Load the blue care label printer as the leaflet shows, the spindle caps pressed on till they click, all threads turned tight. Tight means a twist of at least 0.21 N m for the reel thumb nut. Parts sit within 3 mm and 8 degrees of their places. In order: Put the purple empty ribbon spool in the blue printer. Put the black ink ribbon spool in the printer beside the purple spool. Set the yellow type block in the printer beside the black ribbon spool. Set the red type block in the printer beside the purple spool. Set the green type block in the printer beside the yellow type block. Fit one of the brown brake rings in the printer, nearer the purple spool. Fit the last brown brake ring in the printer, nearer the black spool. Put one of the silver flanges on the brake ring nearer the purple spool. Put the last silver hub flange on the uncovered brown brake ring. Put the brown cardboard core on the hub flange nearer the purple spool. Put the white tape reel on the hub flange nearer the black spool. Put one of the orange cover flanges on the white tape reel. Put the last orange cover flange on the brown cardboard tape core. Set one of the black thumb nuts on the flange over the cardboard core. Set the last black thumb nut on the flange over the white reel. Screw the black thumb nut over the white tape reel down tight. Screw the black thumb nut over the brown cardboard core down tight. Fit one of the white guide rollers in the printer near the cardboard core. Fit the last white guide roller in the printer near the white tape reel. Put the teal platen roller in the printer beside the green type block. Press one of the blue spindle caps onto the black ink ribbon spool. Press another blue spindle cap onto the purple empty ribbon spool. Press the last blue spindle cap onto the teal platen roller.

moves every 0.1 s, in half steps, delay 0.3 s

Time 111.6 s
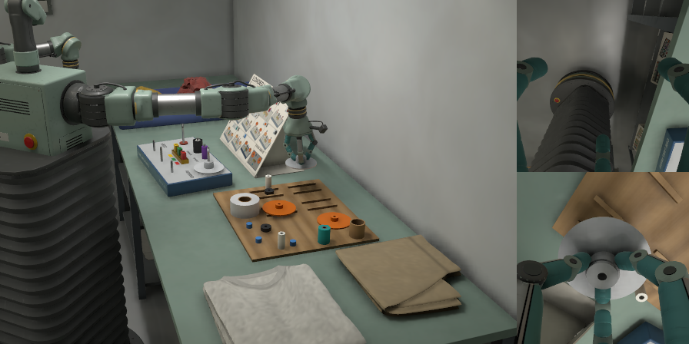C523 R540685711511599505412511454028t500478646i519511646m481511646e486621656 L325674818500600500563500578120t500568647i559466646m441466647e268618776

R417338556
R401366569499496502500
R383404580
R365458594
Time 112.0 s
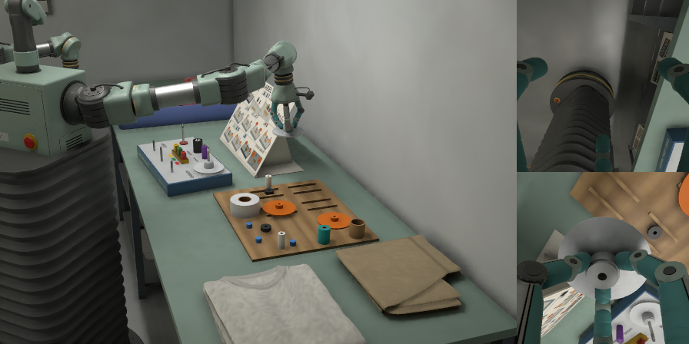C523 R528657719511599505413512452028t500478646i519511646m481511646e485609655 L325674818500600500563500578120t500568647i559466646m441466647e268618776

R357500602500498500500
R352530605500496500500
R352542605
R350548605
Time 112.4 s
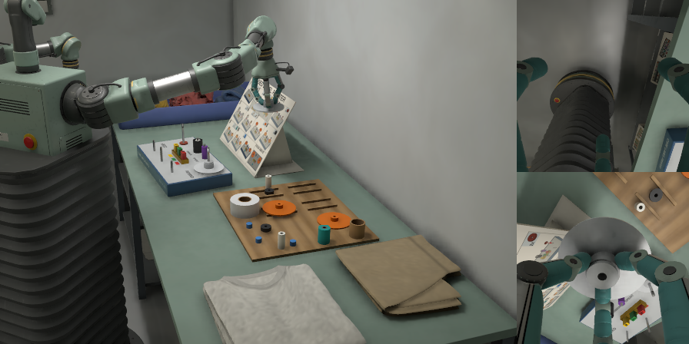C523 R513643730510599505413511451028t500478646i519511646m481511646e482600662 L325674818500600500563500578120t500568647i559466646m441466647e268618776

R350550605500498500500
R350550605500496500500
R352552605
R352552605
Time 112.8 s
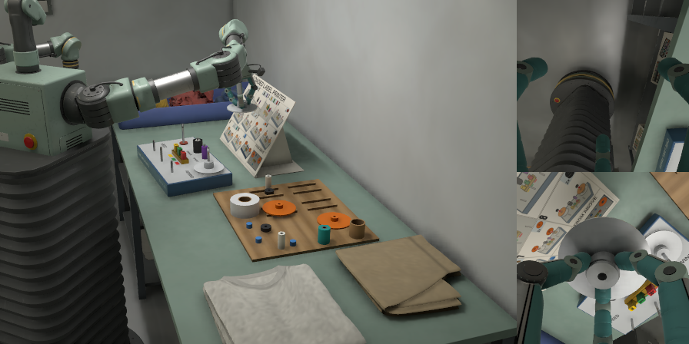C523 R491649746510599505414511450028t500478646i519511646m481511646e480602674 L325674818500600500563500578120t500568647i559466646m441466647e268618776

R352554603501498502500
R354556604501496502500
R357558600
R367556593502496501500
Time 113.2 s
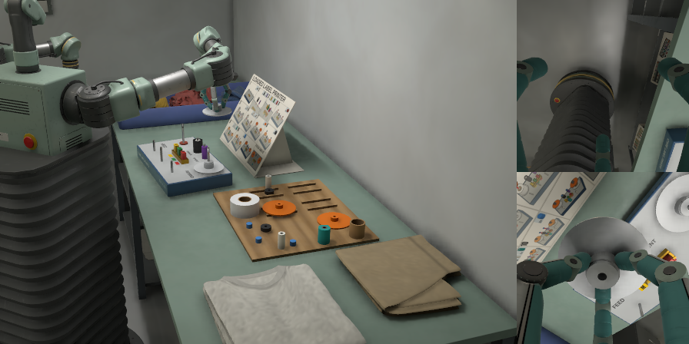C523 R468657763511599505415511448028t500478646i519511646m481511646e473606691 L325674819500600500563500578120t500568647i559466646m441466647e268618776

R383552580
R411544561
R437534541502496501500
R465522522
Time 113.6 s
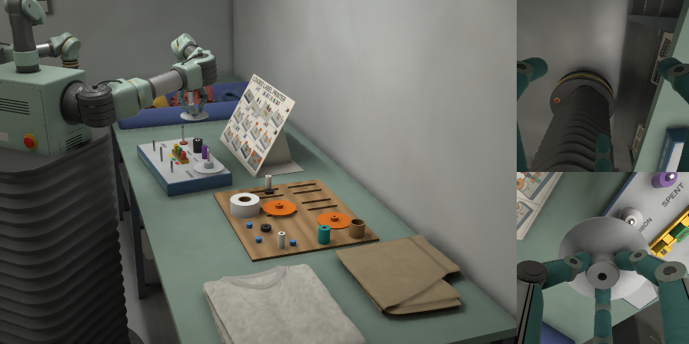C523 R443667781510599505416511447028t500478646i519511646m481511646e460611708 L324674819500600500563500578120t500568647i559466646m441466647e268618776

hold
Ri483488491
R501498496500500500500
R501496496
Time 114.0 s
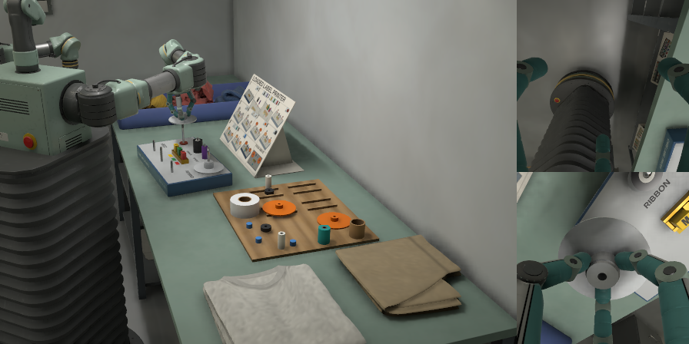C523 R433673788510599505417511446028t500478646i519511646m481511646e451615717 L324674819500600500563500578120t500568647i559466646m441466647e268618776

hold
hold
hold
hold
R502496494
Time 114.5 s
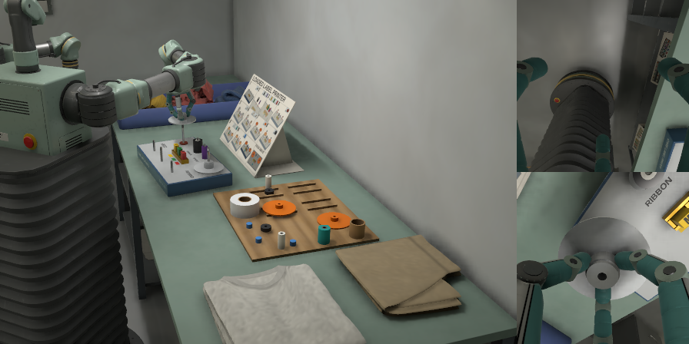C523 R433673788510599505417511445028t500478646i519511646m481511646e450615718 L324674819500600500563500578120t500568647i559466646m441466647e268618776

R504498493
hold
hold
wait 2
R501504496498500499500
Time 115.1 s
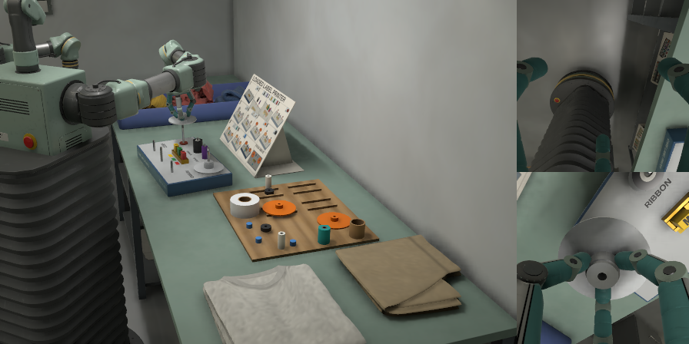C523 R433674788510599505417511446028t500478646i519511646m481511646e451615718 L324674819500600500563500578120t500568647i559466646m441466647e268618776

R501512496498500501500
R499518498
R499518498
R499516498
R501514496
hold
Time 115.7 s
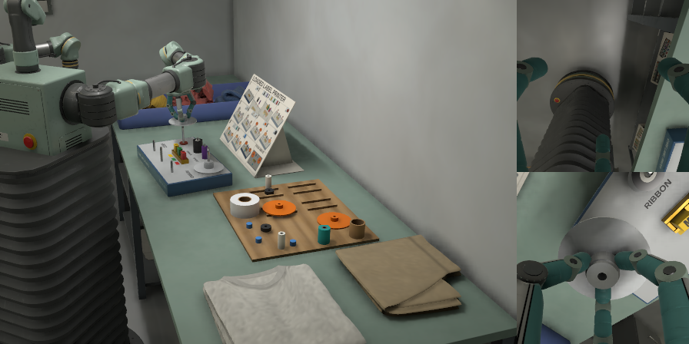C523 R433675788510599504417510445028t500478646i519511646m481511646e450616718 L324674819500600500563500578120t500568647i559466646m441466647e268618776

hold
hold
hold
R501514496
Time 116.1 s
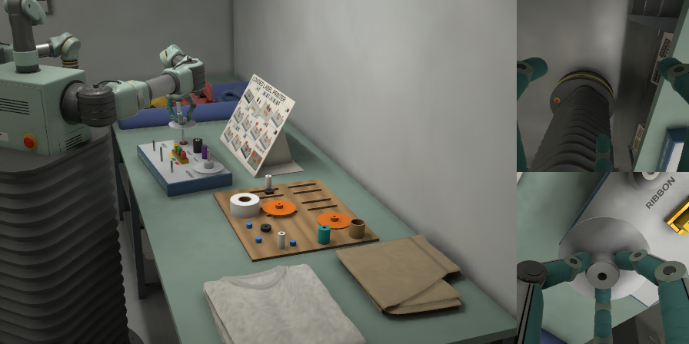C523 R433678788509600504417510445028t500478646i519511646m481511646e450618718 L324674819500600500563500578120t500568647i559466646m441466647e268618776

R501530496
R501544496
R501548496
R501552496
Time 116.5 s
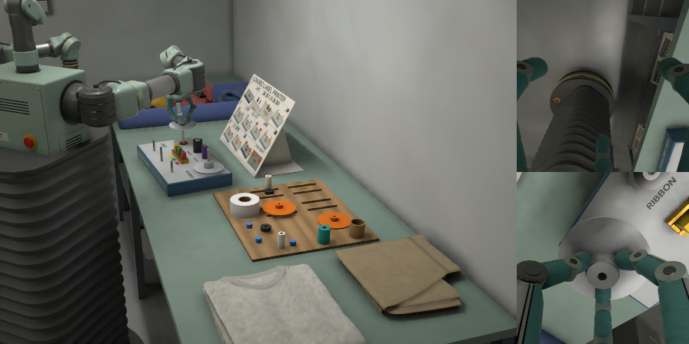C523 R433679788509600504417510445028t500478646i519511646m481511646e450619718 L324674819500600500563500578120t500568647i559466646m441466647e268618776

R501552496
R501550496
R501548496
R501536496
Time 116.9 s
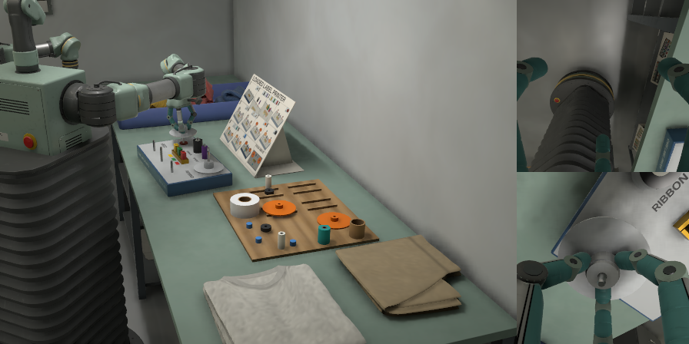C523 R433686788509600504417510445028t500478646i519511646m481511645e450623718 L324674819500600500563500578120t500568647i559466646m441466647e268618776

R501524496
hold
R501502496m515491493
hold
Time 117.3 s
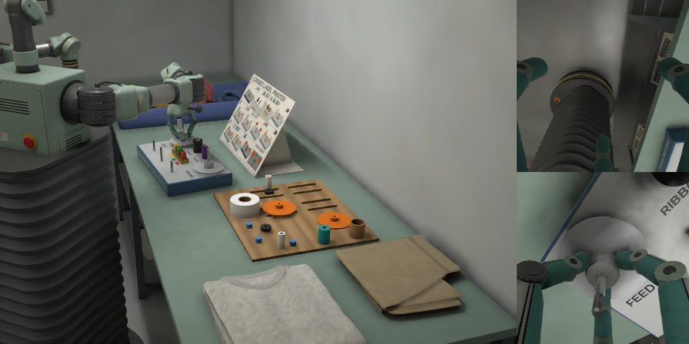C523 R433695788509600504417510445028t500478646i519511646m481511645e450628718 L324674819500600500563500578120t500568647i559466646m441466647e268618776

hold
hold
R501500496t500511496i487491494m512493495
R501498496t500504498i495497498m504498498
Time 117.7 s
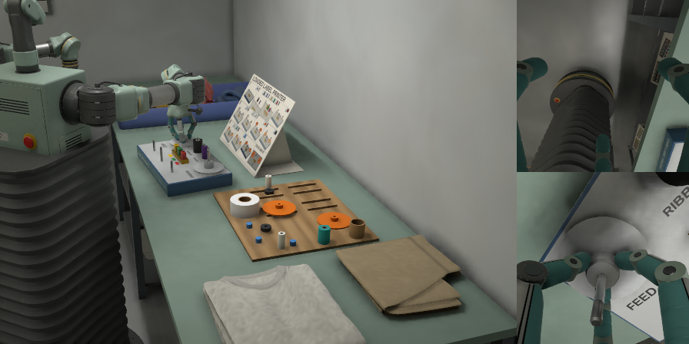C523 R433696788509599504417510445028t500478646i519511646m481511646e450629718 L324674819500600500563500578120t500568647i559466646m441466647e268618776

R501490496t500499500i501500500m499500500
R501476496t500498500i502501500m498501500
R501446498t500497500i503501500m498501500
R501418498t500496500i503502500m497502500
R499396498t500488500i510506500m490506500
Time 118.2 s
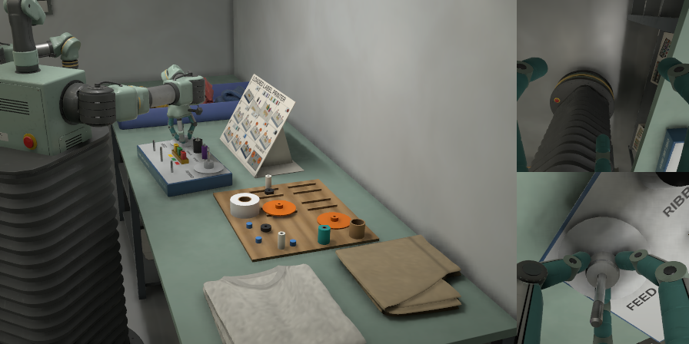C523 R433696788509600504417510445030t500477646i520511647m480511646e450629718 L324674819500600500563500578120t500568647i559466646m441466647e268618776

R504390493t500481500i517510500m483510500
R528398472
R562412448498500499500
R596426420
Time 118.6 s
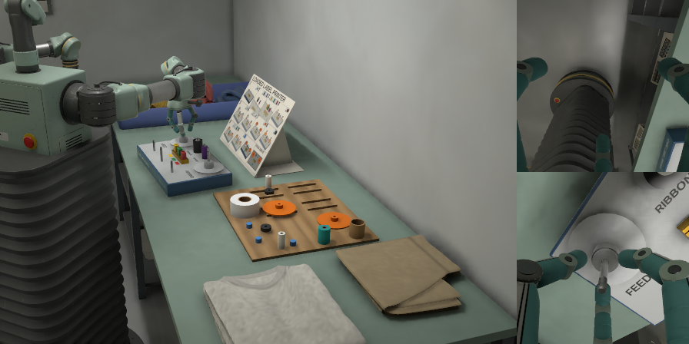C523 R433686788509599504417510445041t500471646i524514647m476514646e450623718 L324674819500600500563500578120t500568647i559466646m441466647e268618776

R622432400499500498500i501501500
R638436388
R641440383
R644442381
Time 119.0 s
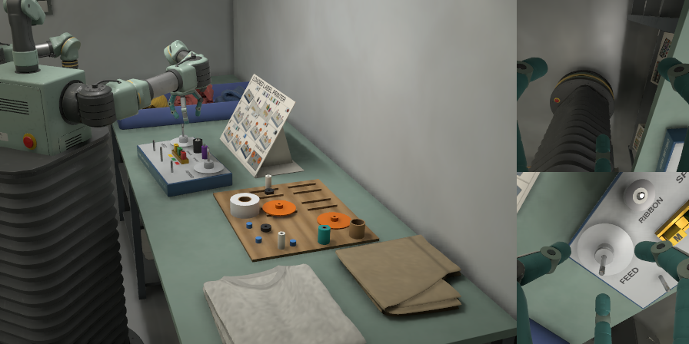C523 R440672783510599504417510445073t500456646i539522647m461522646e456614713 L324674819500600500563500578120t500568647i559466646m441466647e268618776

R641444383
R643446383
R643448383501500498500
R644448381
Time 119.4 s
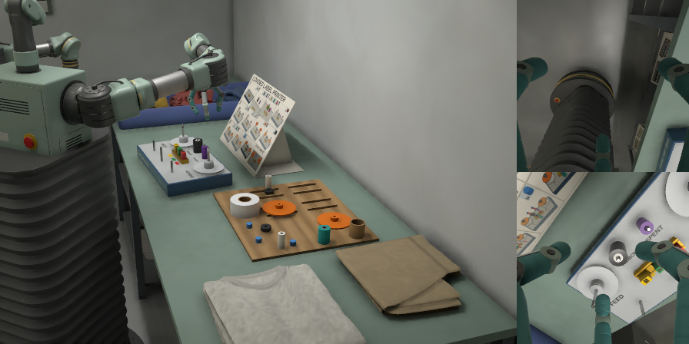C523 R462663766510599504417511445074t500455646i539523647m461523646e471607694 L325674818500600500563500578120t500568647i559466646m441466647e268618776

R644450381
R644450381
R644454381499500498500
R644466381
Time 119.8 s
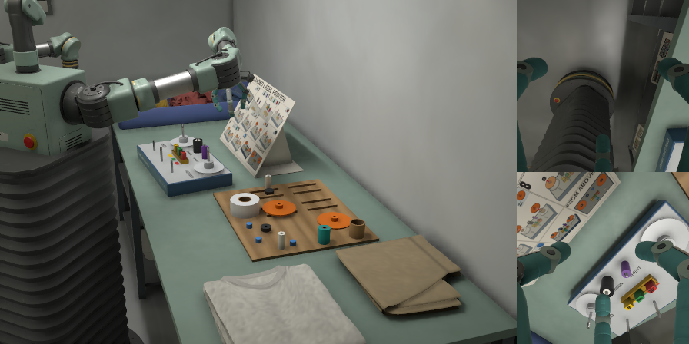C523 R481656751511599504417511445074t500455646i539523647m461523646e479604675 L324674818500600500563500578120t500568647i559466646m441466647e268618776

R641486385
R628534394
R615582404
R602622413499500496500
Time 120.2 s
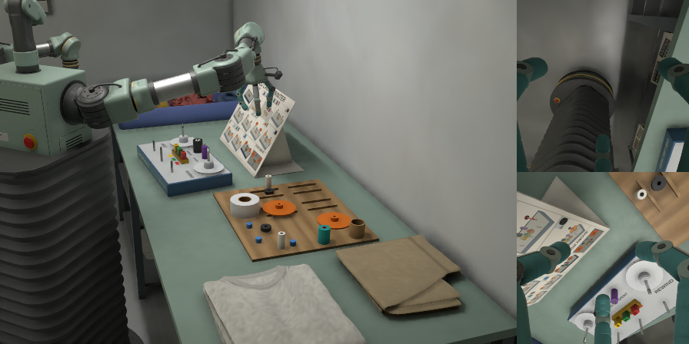C523 R507648730511599504417512445074t500455646i539523647m461523646e483601660 L325674818500600500563500578120t500568647i559466646m441466647e268618776

R596638420
R592644421
R589642422
R582632427
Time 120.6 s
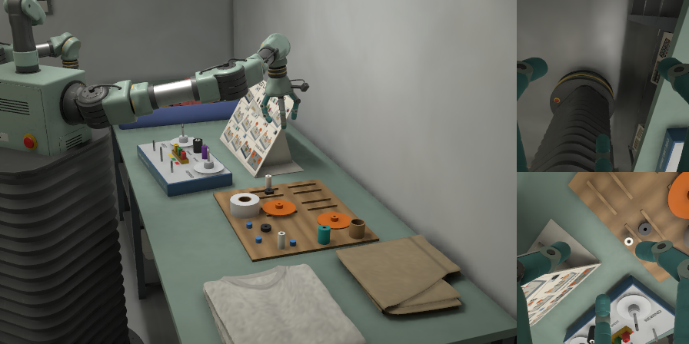C523 R526657715511599504417512445074t500455646i539523647m461523646e485607652 L325674818500600500563500578120t500568647i559466646m441466647e268618776

R573618437501502496500
R554592452
R535566468
R517538482
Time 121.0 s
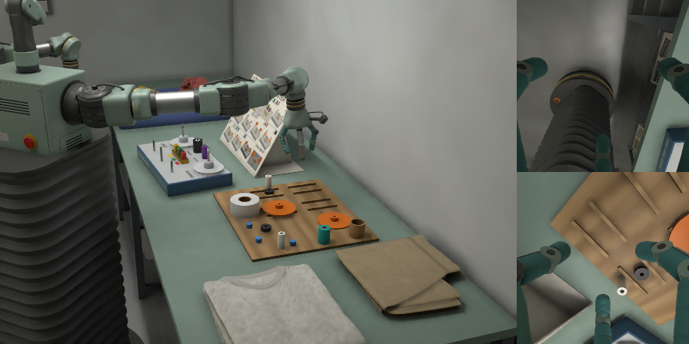C523 R541679704512599504417512445074t500455646i539523647m461523646e486617649 L325674818500600500563500578120t500568647i559466646m441466647e268618776

hold
hold
hold
hold
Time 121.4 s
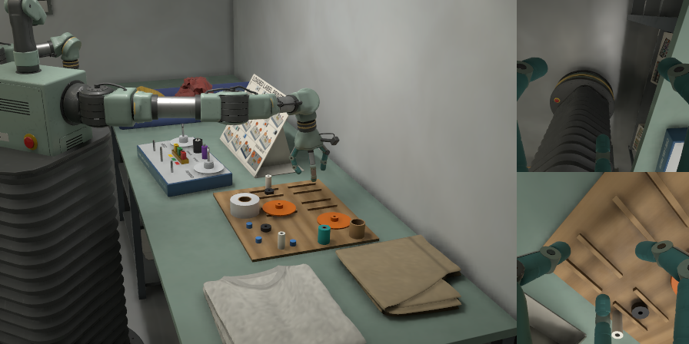C523 R548692698513599504417513446074t500455646i539523647m461523646e486623651 L325674818500600500563500578120t500568647i559466646m441466647e268618776

hold
hold
R494494500
R493494502
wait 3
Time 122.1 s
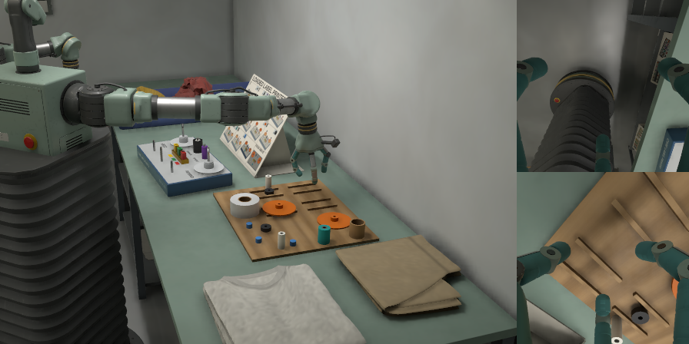C523 R549693697514599504417514446074t500455646i539523647m461523646e486624651 L325674818500600500563500578120t500568647i559466646m441466647e268618776

hold
hold
B498498500
B491491500
B482482500
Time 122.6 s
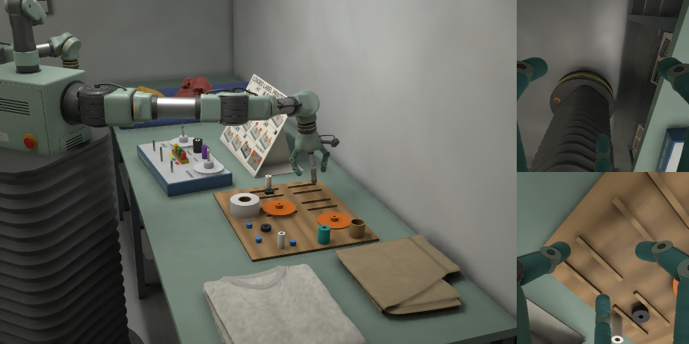C523 R548693698514599504417514446074t500455646i539523647m461523646e486624651 L325674818500600500563500578120t500568647i559466646m441466647e268618776

B473472500
B465465499
B458458499
B454453499
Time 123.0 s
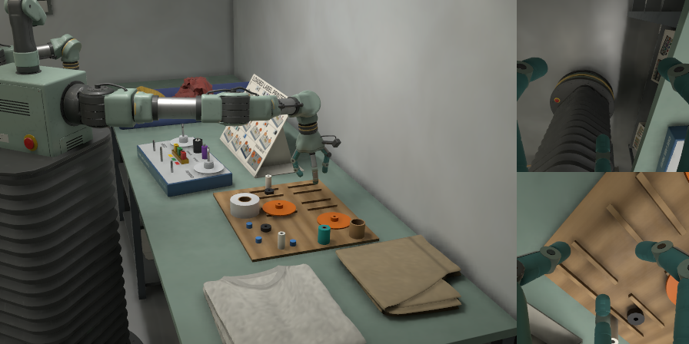C523 R549693695514599503417514446074t500455646i539523647m461523646e488624646 L326675816500600499563500578120t500568647i559466646m441466647e269618772

B451450499
B450449499
B451450499
B454453499
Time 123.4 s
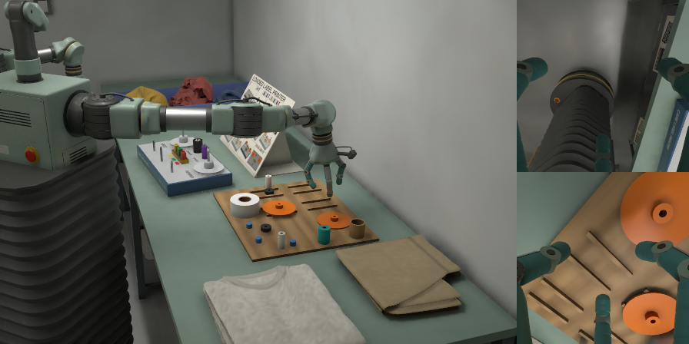C523 R560693669514599504417514446074t500455646i539523647m461523646e496624625 L336674790500600500563500578120t500568647i559466646m441466647e277618751

B459458498
B465465499
B473472499
B481481500
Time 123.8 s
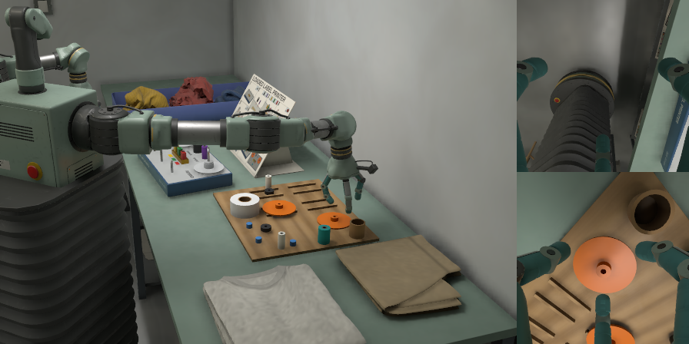C523 R570693643514599504417514446074t500455646i539523647m461523646e506624600 L347674765500600500563500578120t500568647i559466646m441466647e289618726

B491490500
hold
hold
hold
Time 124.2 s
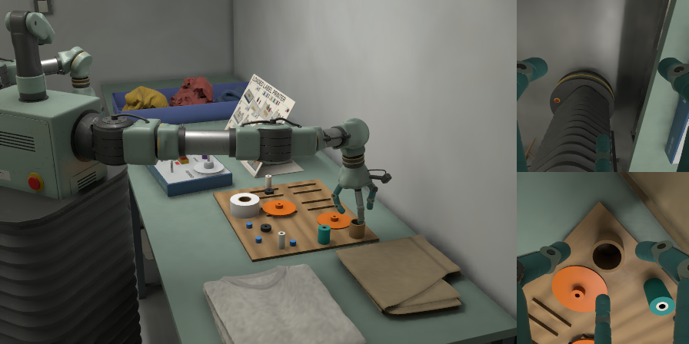C523 R576693629514599504417514446074t500455646i539523647m461523646e512624584 L353674752500600500563500578120t500568647i559466646m441466647e295619711

hold
hold
hold
hold
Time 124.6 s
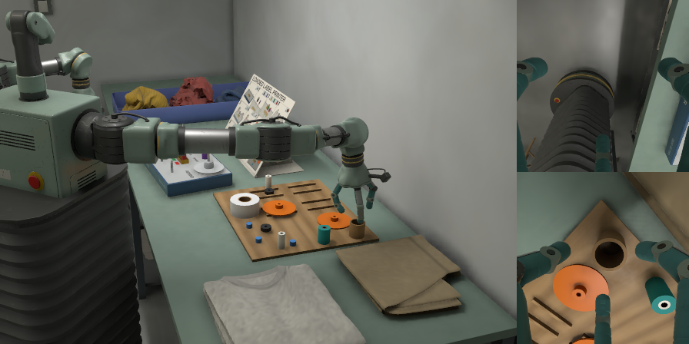C523 R575693631514599504417514446074t500455646i539523647m461523646e513624584 L352675753500600500563500578120t500568647i559466646m441466647e296619710

hold
hold
hold
hold
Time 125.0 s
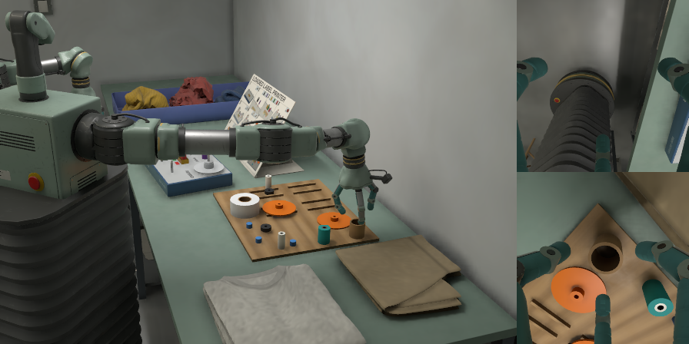C523 R576693629514599504417514446074t500455646i539523647m461523646e513624583 L353674752500600500563500578120t500568647i559466646m441466647e295618710

hold
hold
R497510497499500502500t500505500i496497500m504498500 L513490491
R497524497 L531482485
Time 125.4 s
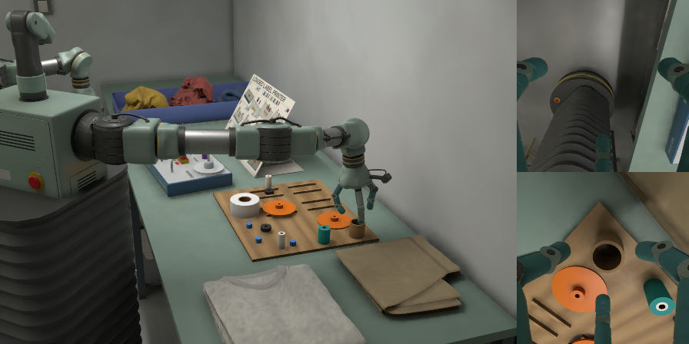C523 R576693630514599504417514446074t500455646i539523647m461523646e513624583 L353674752500600500563500578120t500568647i559466646m441466647e295618710

R497536495499500504500t500505500i496497500m504498500 L559476474
R499540496499500504500t500505500i495498500m504498500 L577478467
R499536496t500505500i495498500m504498500 L589482460
R499530496t500505500i495498500m504498500 L594486457
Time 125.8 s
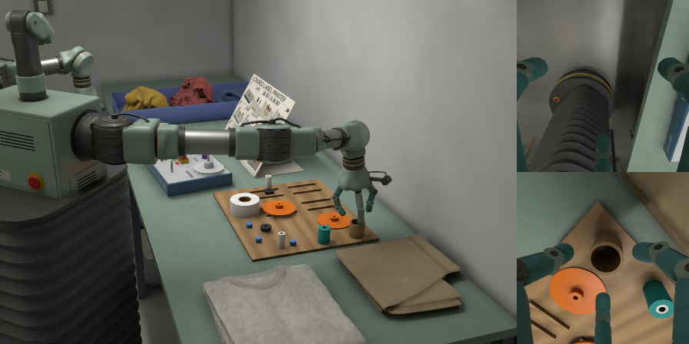C523 R575695630513599504417513446067t500459646i536520647m464521646e513625584 L355673751500600500563500578120t500568647i559466646m441466647e296618710

R497520495499500502500t500505500i495497500m504497500 L594488457
R497512497t500505500i495497500m504497500 L594490457
R496506499t500505500i495497500m504497500 L592494456
Rt500505500i495497500m504498500 L594496457
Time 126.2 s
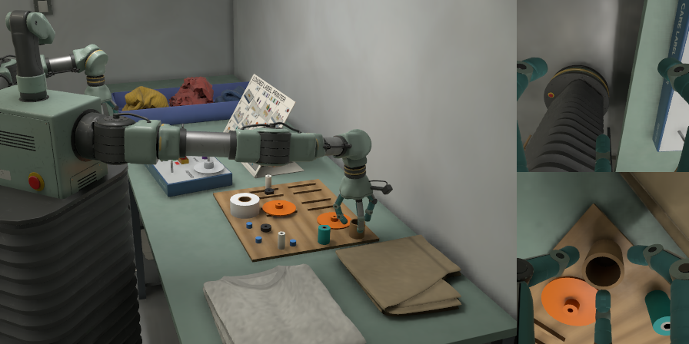C523 R576702629511599503416511446056t500465646i531518647m468519646e512628587 L369670746500600500563500578120t500568647i559466646m441466647e305617712

Rt500505500i495497500m504498500 L594498457
Rt500505500i495497500m504498500 L594500457
Rt500500501i499499500m504498500 L594502457
Rt500501500i498498499m501500500 L594504457
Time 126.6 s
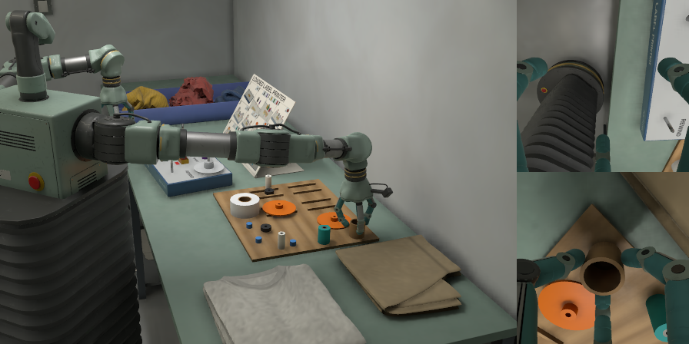C523 R576703629510599503416510446045t500471646i526515647m472516646e512629589 L382670740500600500563500578120t500568647i559466646m441466647e316616714

Rt500506497i491495496m507496497 L594506457
Rt500512495i485491493m513493494 L592508458e597514487
Ri486492494m512493495 L585510461e589520485
R495492497 L573514466e577522483
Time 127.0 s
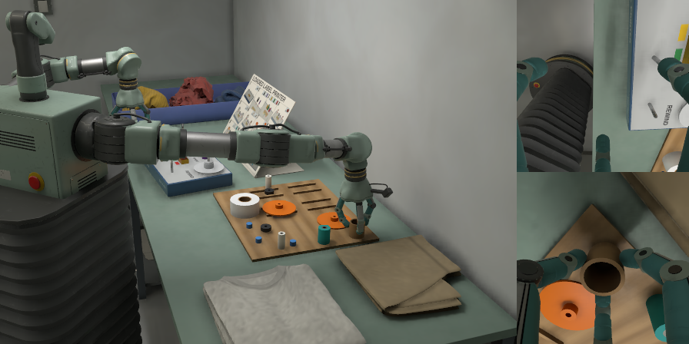C523 R576703629510599503416510446041t500472647i524514647m475515647e512629589 L397670734500600500563500578120t500568647i559466646m441466647e329616714

R495480497 L554514475e562518486
R494464498 L536514483
R494434498 L517510490
R490404499 L506504493
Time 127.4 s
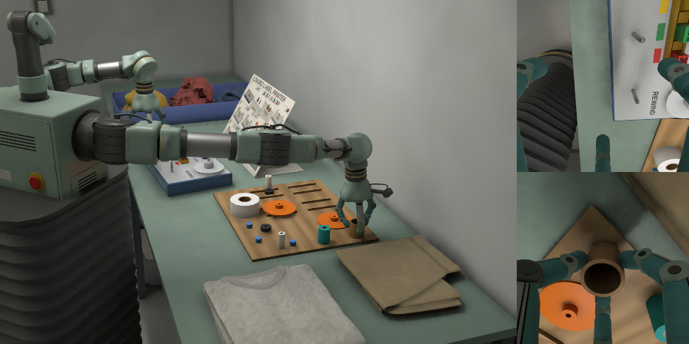C523 R576703629510599503416510446038t500474646i522513646m475514646e512629588 L413672727500600500563500578120t500568647i559466646m441466647e343619712

R475386500499500504500
R458380503498500508500
R441386505497500512500
R434394505496500514500t500511496i486491494m513492495
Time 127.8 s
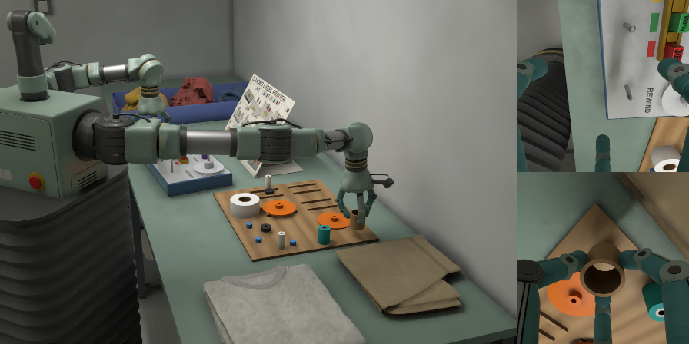C523 R576696629511599503416510446038t500474646i522513646m475514646e512625586 L416674726500600500563500578120t500568647i559466646m441466647e347620711

R441416505496500514500t500512496i484490493m515491494 L498498499
R453440504496500514500t500514495i482489492m517491493
R470464502
Rt500512495i485491493m514492494
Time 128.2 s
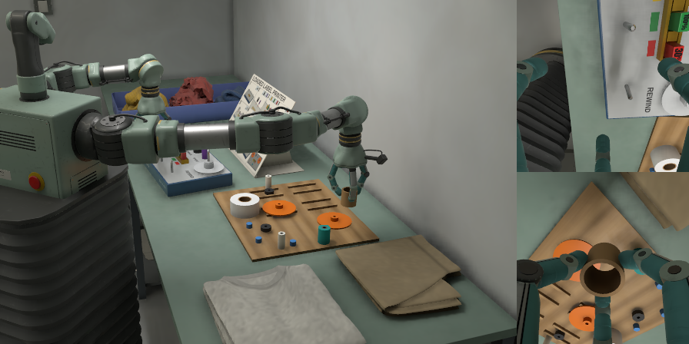C523 R569679630506600502416506446038t500474646i522513646m475514646e513617581 L416674726500600500563500578120t500568647i559466646m441466647e347620711

Rt500509497i488492495m511494496
hold
hold
hold
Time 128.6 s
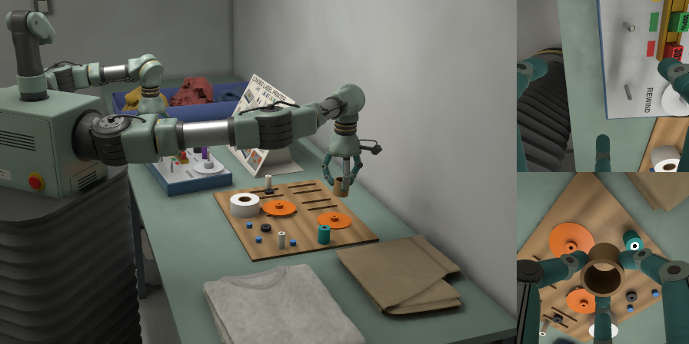C523 R564671630500600500416501446037t500475646i522513646m476514646e513613580 L417674726500600500563500578120t500568647i559466646m441466647e347620710

hold
L494498498
L494498500
hold
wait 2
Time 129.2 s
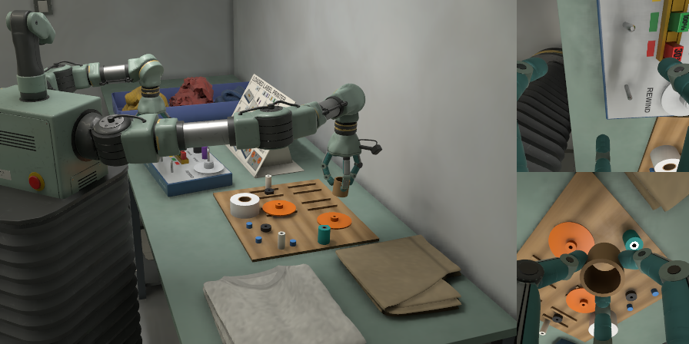C523 R563671630500600500416500446038t500474646i522513646m475514646e513613580 L417674726500600500563500578120t500568647i559466646m441466647e347620711

hold
B500501494
B501502485
B502504472
B504506461
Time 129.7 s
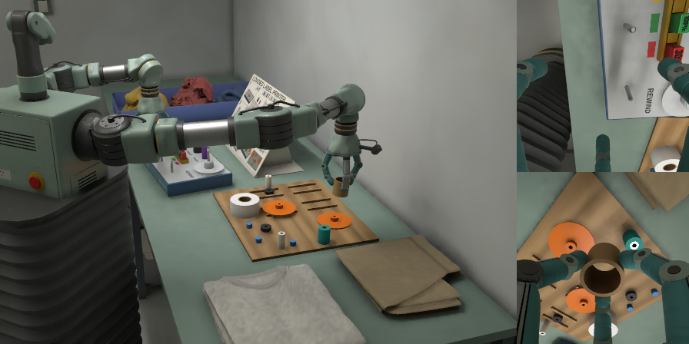C523 R563671630500600500416500446038t500474646i522513646m475514646e513613580 L416674726500600500563500578120t500568647i559466646m441466647e347620711

B505508449
B505510440
B506511432
B507512425
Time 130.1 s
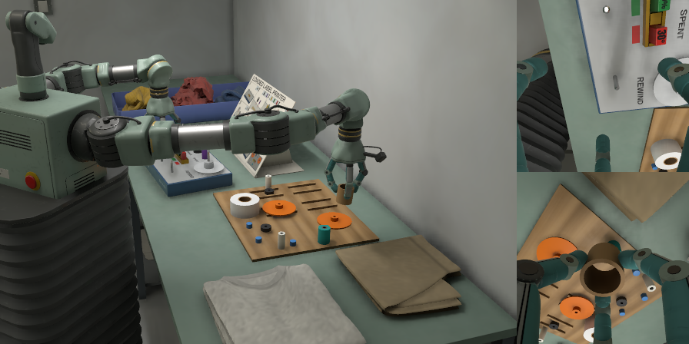C523 R565671616500600500412500453038t500474646i522513646m475514646e510613572 L426674723500600500569500572120t500568647i559466646m441466647e354620713

B508512419
B507513415
B508513413
B508513413
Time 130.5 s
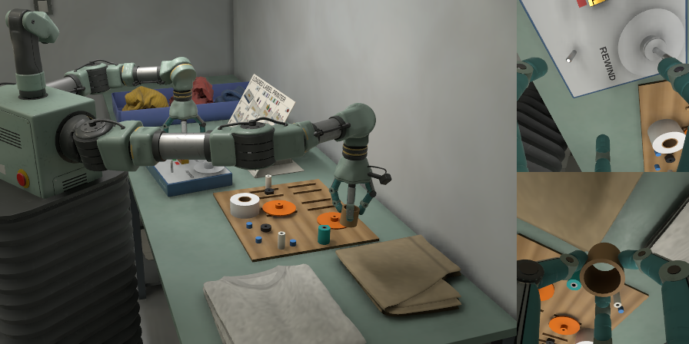C523 R564671587500600500405500468038t500474646i522513646m475514646e502613550 L444674716500600500580500560120t500568647i559466646m441466647e373620718

B508513415
B507512418
B507512423
B506511430
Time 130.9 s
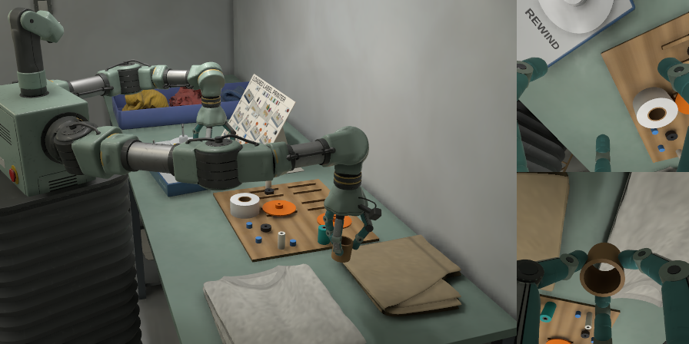C523 R552671541500600500400500494038t500474646i522513647m475514646e485613525 L471674697500600500593500536120t500568647i559466646m441466647e400620718

B505510438
B504508447
B504506457
B503505469
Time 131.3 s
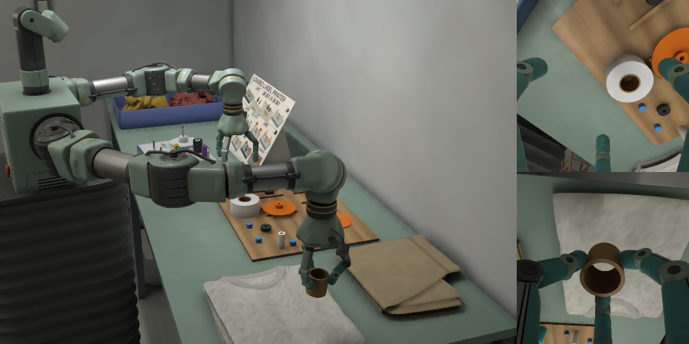C523 R537671511500600500401500513038t500474646i522513647m475514646e465613506 L486674680500600500598500519120t500568647i559466646m441466647e423620712

B502503481
hold
hold
hold
